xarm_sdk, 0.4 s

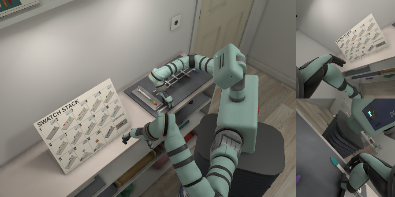R 408 -120 9, 3 5 -100, -84 55 0, 5, tips 15 26 90, 15 52 91, 6 36 62. L 420 357 329, 0 0 -100, -100 0 0, 81, tips 13 10 103, 18 -89 104, 3 -90 105. Base. Camera 235 859 1184, 19 -64 -75, -96 -29 0
right.set_servo_cartesian([408.2, -119.5, 9.4, 179.8, 3.2, -123.0])
right.set_gripper_position(53)
right.move_thumb(14.7, 26.4, 90.3)
right.move_index(15.3, 51.8, 91.0)
right.move_middle(5.7, 36.3, 61.8)
left.set_servo_cartesian([420.1, 356.6, 329.1, 180.0, -0.1, -90.0])
left.set_gripper_position(850)
left.move_thumb(12.7, 10.3, 103.3)
left.move_index(17.8, -89.0, 104.3)
left.move_middle(3.5, -89.5, 105.3)
base.move(0.0, 0.0, 0.0)

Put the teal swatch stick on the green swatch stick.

right.set_servo_cartesian([408.4, -119.7, 9.3, 179.9, 3.3, -123.0])
right.set_gripper_position(7)
right.move_thumb(14.8, 29.1, 90.0)
right.move_index(15.3, 47.8, 92.0)
right.move_middle(5.8, 36.3, 61.9)
left.set_servo_cartesian([420.3, 356.6, 328.9, 179.9, 0.0, -90.0])
